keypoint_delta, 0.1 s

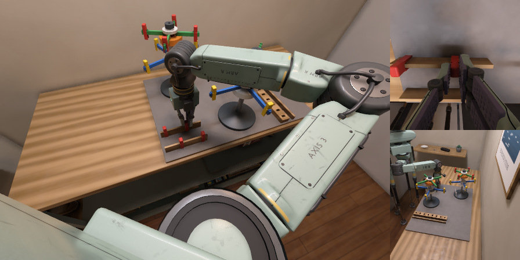R -34 467 387, 0 100 0, 94 0 35, 12. Base. Camera 538, 0 81 59, 100 0 0

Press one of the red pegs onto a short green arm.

R500500500511500504489500496
